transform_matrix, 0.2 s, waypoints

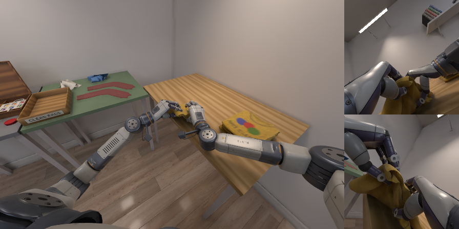R 633 91 50, 68 43 -60, 58 19 79, 52, tips 15 14 124, 21 81 125, 4 81 125, -13 81 121, -27 82 109. L 572 127 98, 63 -66 -40, -28 29 -92, 6, tips 14 -32 125, 20 -53 126, 4 -52 127, -13 -48 122, -28 -49 109. Base. Head 17 40. Camera 131 25 455, 73 23 -65, 30 -96 0
right matrix: -0.459 0.575 0.677 0.633 0.880 0.193 0.434 0.091 0.119 0.795 -0.595 0.050; gripper: 0.052; thumb: 0.015 0.014 0.124; index: 0.021 0.081 0.125; middle: 0.004 0.081 0.125; ring: -0.013 0.081 0.121; little: -0.027 0.082 0.109
left matrix: -0.719 -0.283 0.635 0.572 -0.695 0.285 -0.660 0.127 0.006 -0.916 -0.402 0.098; gripper: 0.006; thumb: 0.014 -0.032 0.125; index: 0.020 -0.053 0.126; middle: 0.004 -0.052 0.127; ring: -0.013 -0.048 0.122; little: -0.028 -0.049 0.109
base: 0.000 0.000 0.000
head: 0.301 0.701

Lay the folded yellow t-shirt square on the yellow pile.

right matrix: -0.397 0.561 0.726 0.638 0.913 0.159 0.376 0.084 0.096 0.812 -0.575 0.048; gripper: 0.056; thumb: 0.015 0.011 0.124; index: 0.021 0.082 0.125; middle: 0.004 0.082 0.125; ring: -0.013 0.083 0.121; little: -0.027 0.085 0.109
left matrix: -0.719 -0.284 0.635 0.572 -0.695 0.285 -0.660 0.127 0.007 -0.916 -0.402 0.098; gripper: 0.000; thumb: 0.017 -0.056 0.117; index: 0.020 -0.040 0.121; middle: 0.005 -0.043 0.122; ring: -0.013 -0.046 0.121; little: -0.027 -0.050 0.109
head: 0.299 0.701
